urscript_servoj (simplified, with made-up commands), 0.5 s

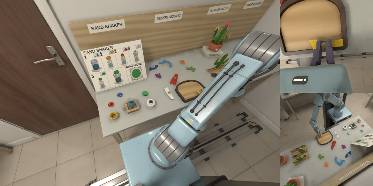R joints 71 40 -7 113 59 52 27, 295 -456 51, 63 1 -78, 3 -100 1, 12. Torso joints 469. Base. Camera 9 157 649, 57 -22 -79, -37 -93 0
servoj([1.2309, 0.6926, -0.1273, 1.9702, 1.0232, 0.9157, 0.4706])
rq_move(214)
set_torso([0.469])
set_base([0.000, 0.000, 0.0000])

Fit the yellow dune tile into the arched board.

servoj([1.2290, 0.7007, -0.1269, 1.9655, 1.0273, 0.9134, 0.4690])
rq_move(224)
